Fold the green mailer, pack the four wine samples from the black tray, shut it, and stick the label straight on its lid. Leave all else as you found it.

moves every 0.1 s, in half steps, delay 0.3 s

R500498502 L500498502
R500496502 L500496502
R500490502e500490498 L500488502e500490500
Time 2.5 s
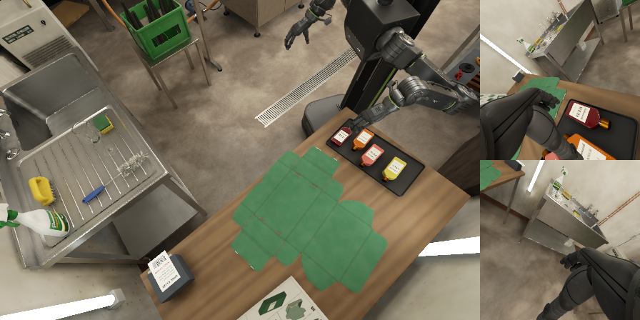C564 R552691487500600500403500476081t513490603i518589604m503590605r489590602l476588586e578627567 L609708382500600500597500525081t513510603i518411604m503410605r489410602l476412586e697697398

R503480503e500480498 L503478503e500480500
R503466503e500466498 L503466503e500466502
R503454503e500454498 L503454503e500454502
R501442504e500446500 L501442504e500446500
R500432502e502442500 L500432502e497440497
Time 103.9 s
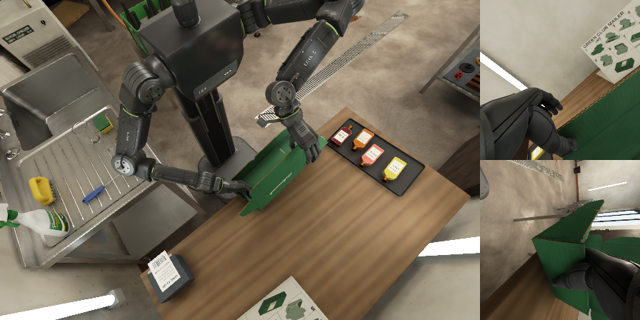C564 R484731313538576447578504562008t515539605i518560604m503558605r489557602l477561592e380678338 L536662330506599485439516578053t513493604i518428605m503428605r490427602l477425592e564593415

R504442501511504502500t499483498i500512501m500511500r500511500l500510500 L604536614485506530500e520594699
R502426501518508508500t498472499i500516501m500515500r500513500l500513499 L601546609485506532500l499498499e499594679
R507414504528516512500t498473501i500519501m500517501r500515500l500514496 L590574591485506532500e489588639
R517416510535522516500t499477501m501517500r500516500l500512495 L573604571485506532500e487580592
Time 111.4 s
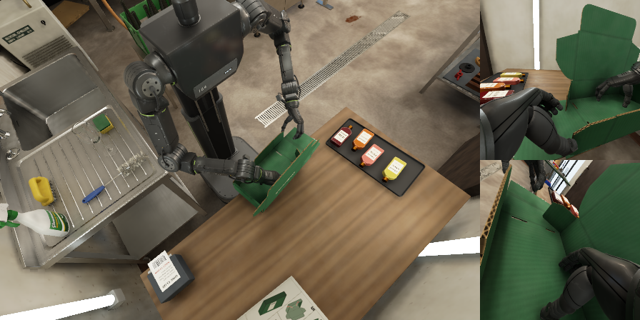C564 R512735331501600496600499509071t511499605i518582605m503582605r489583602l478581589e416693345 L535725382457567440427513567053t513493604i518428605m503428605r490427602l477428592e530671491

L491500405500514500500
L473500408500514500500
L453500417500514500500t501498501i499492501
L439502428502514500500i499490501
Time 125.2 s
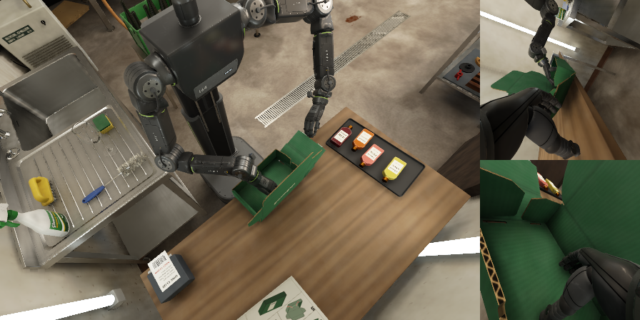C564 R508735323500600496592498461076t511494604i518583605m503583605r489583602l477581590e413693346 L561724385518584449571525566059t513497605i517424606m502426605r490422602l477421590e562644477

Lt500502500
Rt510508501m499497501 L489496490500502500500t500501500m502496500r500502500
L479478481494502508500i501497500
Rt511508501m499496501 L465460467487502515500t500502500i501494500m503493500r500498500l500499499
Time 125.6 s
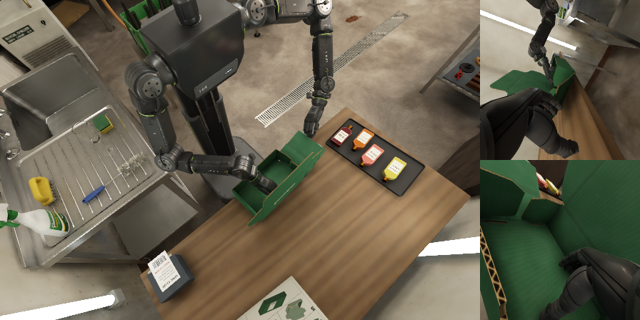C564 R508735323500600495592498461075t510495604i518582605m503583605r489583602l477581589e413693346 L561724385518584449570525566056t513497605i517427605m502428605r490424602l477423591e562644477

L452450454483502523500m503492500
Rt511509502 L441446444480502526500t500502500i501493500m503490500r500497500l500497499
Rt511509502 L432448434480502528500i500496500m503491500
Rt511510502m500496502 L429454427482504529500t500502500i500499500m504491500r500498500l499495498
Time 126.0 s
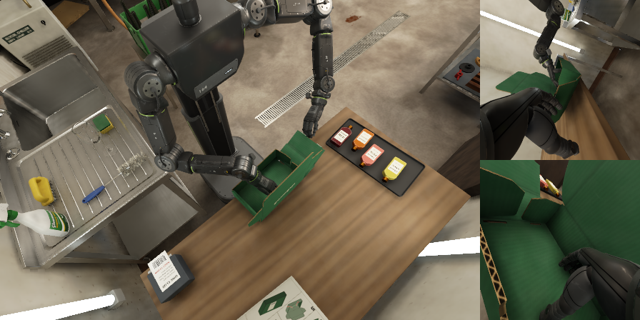C564 R508735323500600495592498461075t511495604i518582605m503583605r489583602l477581589e412693345 L556718380511581443568536564062t513498605i518422605m502425605r490423602l477424591e562644477

Rt511510501m500497501 L424460418482506529500t500502500i499501500
L424468416486506528500t500502500i499500500r500498500
Rm500496501 L426480415490506525500
L429492419495506520500t500501500m500499499
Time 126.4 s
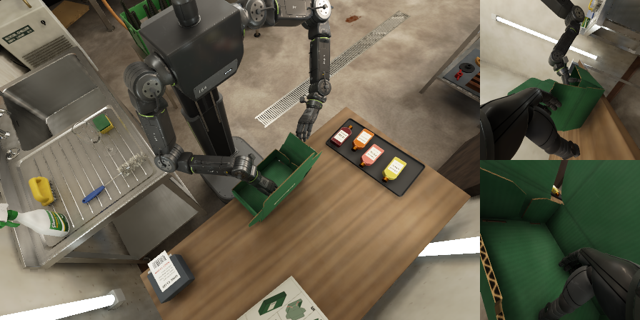C564 R508735323500600495592498461075t512495604i518582605m503583605r489583602l477582589e413693345 L546711371499577436563550559069t513500605i518420605m506416605r490421602l477420590e562649473

Rt510510501 L436508425499506513500m500500499
L442520430506506507500i501500500m498503500
Rt507509501m501497501 L449536436512506497500t500497500i500501500m497501500
Rt505509502 L459548440520506491500t500488501i500504501m498503501r500502500l500501500
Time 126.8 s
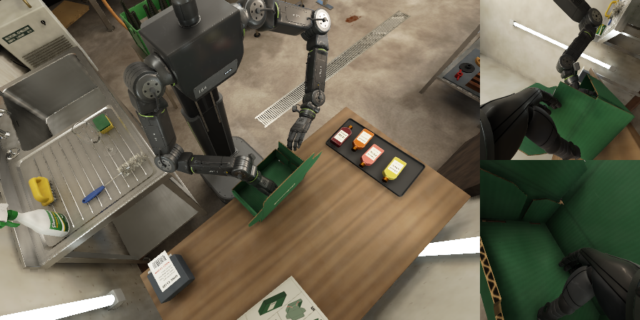C564 R508735323500600496592498461073t516497604i518582605m503582605r489583602l477582589e413693345 L534710357488574433559560555071t512502605i517421606m506416605r490419602l477420590e562657464

Rt503508502 L471558449528504481500t501477500i500510501m499506501
Rt502508502 L484558459533504475500t501478499i500511500m500507501r500504500l500502501
Rt501507501m502497501 L495552470534502471500t502475495i500515499m500509500r500505500l500502501
Rt500506501 L500544475532500470500t502482497i500508499m500504499
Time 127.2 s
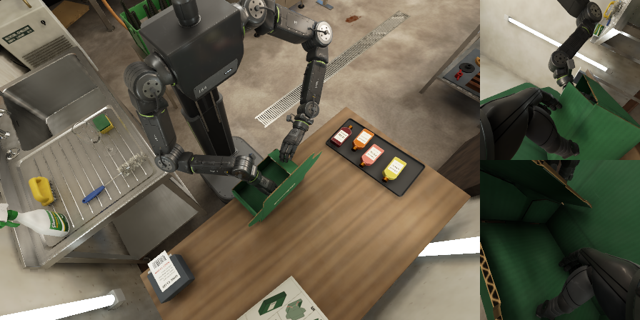C564 R508735323499600496592499461071t518498605i518582605m502582606r489583602l477582589e413693345 L527717349489581442563551559053t512490605i517427606m504421606r490421602l477423591e564659451

L503538479528500471500t503490499i500502500m500500499
Rt501506500m502498500 L503532481522500474500t502495500i500499500m500498500
Rm502499500 L505528486517500477500t500499500m500499500r500499500l500499500
Rt500505500 L506524490515500478500t501501500i500500499m500504500r500503500l500503500
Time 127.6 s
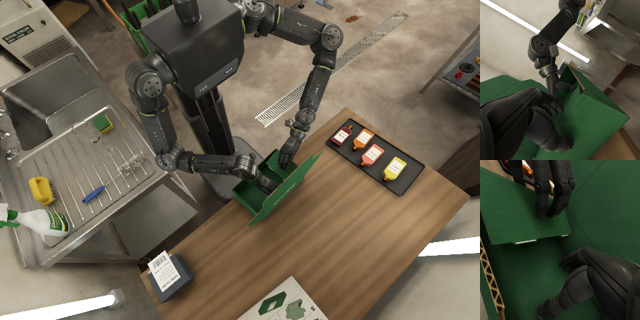C564 R508735323500600496592499461071t515498605i518582605m503581606r489583602l477582589e413693346 L528723347503590456570530565047t511489605i517433606m504425605r490426602l477425592e569649437

Rt498505501 L507520494520500481500t501501500i500499500m500505500r500505500l500504500
Rt497505501m500499501 L509518496527500483500m500505500l499503500
Rm499499501 L511518493536502489500m500505500r500505500l499500499
Rt496504500 L513518493545502497500i500499500m500505500r500505500l499498499
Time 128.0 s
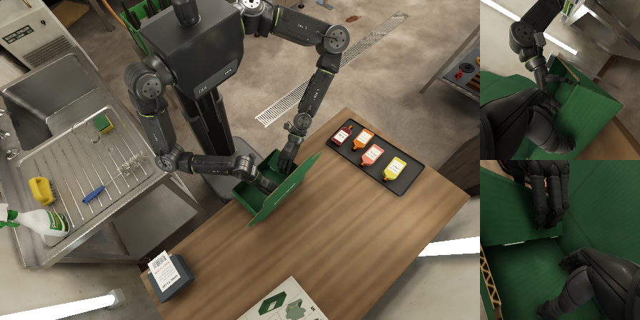C564 R508735323499600496592499460072t517498605i518582605m505582605r489583602l477582589e413693346 L529727345512592462572518567050t512491605i517430605m504428605r490428602l478429593e569643426

Rt495504500 L514520490548502505500m500505500r500505500l499498498
L514518490546500511500t501494500i500502500m500501500r500502500l499501498
Rt495503500 L513514493536498512500t501492500i500504500e460462421
Rt494503501m499500501 L509510496523498511500t501492499i500504500m500501500r500501500l500502499e474486455
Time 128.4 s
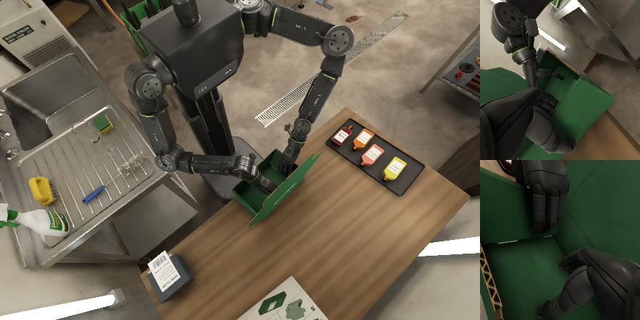C564 R508735323500600496592499460072t516498605i518582605m504581605r489583602l477582589e413693346 L531730345514598485574500568048t512491605i517428606m504433605r490435602l477431593e566631409

Lt500494499i500505500m500504500r500503500l500503500e490498484
Rt493503500 L505504503t500495499i500505500m500505500r500501500l500504500
Rt493503500 L504502501t500496500i500505500m500505500r500501500l500504500
Rt492503500 L504500501500500502500t500496499i500504499m500505499r500501500l500503500
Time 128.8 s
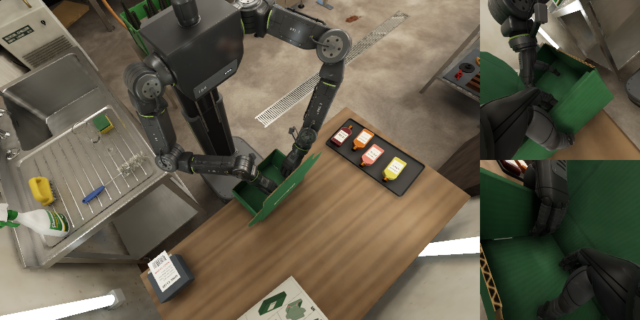C564 R509735323500600496592499460072t515498605i518582605m504581605r489583602l477582589e413693346 L532732345509600498573495568036t513482604i517432606m504434605r490436602l477435592e561626400

Rt492502500m499501501 L504500501499500502500t500496499i500505499m500505499l500503500
L505500503m500505499r500502500l500503500
Rt492502499m500502500 L507500502t500496500i500504500
Rt491502499 L505500503499500502500t500495500i500505500m500505500
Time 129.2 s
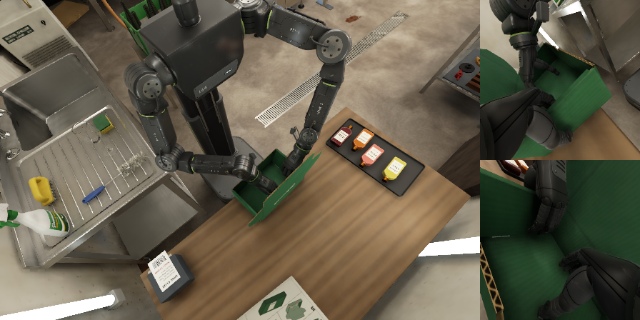C564 R509735323500600497592499460072t515498605i518582605m503581605r489583602l477582589e413693346 L533732345508600498573496568030t513478603i517436605m504436605r490436602l477438592e562627400

L505500503t500494499i500506499m500506499r500502499l500501500
Rt491501499 L507500502t500493499i500508499m500507499l500502500
Rt490501499m500502501 L504498501t500492498i500509499m500508499l500503500
L504496501t501492497i500509498m500509498
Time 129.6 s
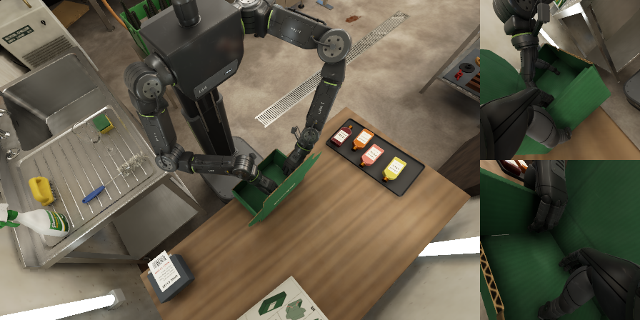C564 R508735323500600497592499460072t514498605i518582605m503582605r489583602l477582589e413693346 L534732346506600497573497568024t513475603i517437605m504438606r490438602l477441592e563627402

Rt490501499 L502494500t500491497i500510498
Lt501490497i499511498m500510497r500502500
Rt494501500m499502501 Lt501489496
Rm499503501 Lt501487496i499512498m500511497l500501500
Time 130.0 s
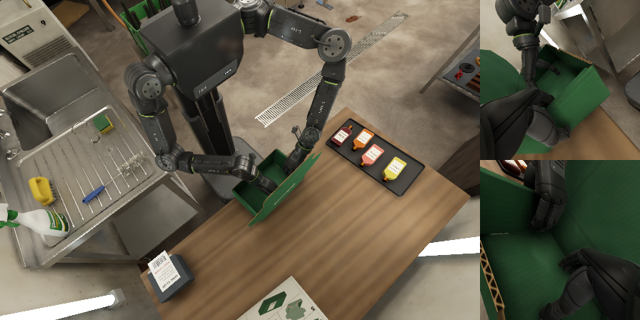C564 R508735323500600496592498460073t510497604i518582605m504582605r489583602l477582589e413693346 L534732346506600497573498568023t513473603i518438605m504438606r490439602l477443592e563627402

Rt498501501 L502496501t501485495i500512497r500502500l500502500
Rt500502501 Lt501484495i500513497m500511497
Rt502502501m498503501 Lt501483494i500514497r500502500
Rt503502500 Lt501482493m500512496r500503500
